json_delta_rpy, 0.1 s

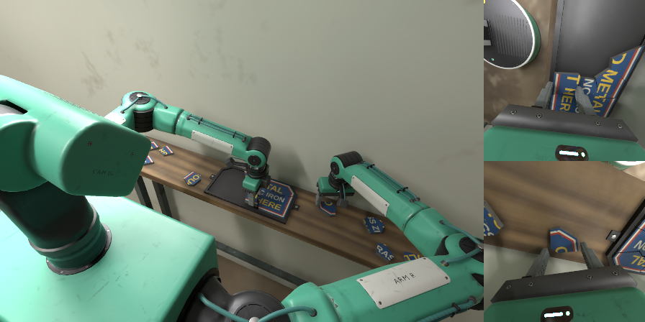R 650 -299 35, 13 7 -99, -45 89 0, 65. L 553 -61 42, 0 0 -100, 100 -2 0, 46. Base. Camera -25 -283 780, 67 32 -68, 43 -90 0

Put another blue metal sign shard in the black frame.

{"right": {"position": {"x": 0.3, "y": -0.3, "z": -3.1}}, "left": {"position": {"x": -0.1, "y": -0.5, "z": -1.7}, "rotation": {"roll": 0.3, "pitch": -0.2, "yaw": -0.3}, "grip": 0.37}}
